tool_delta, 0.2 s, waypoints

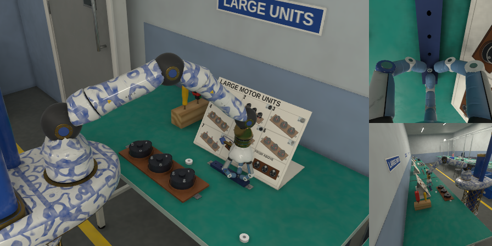R 205 855 1045, -1 100 1, 98 1 22, 16, tips 0 -16 132, 14 8 132, -14 8 132. Base. Camera 871, 0 51 86, 100 -1 0

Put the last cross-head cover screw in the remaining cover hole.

R500500501500500500501t500500500i500500500m500500500 B500500500
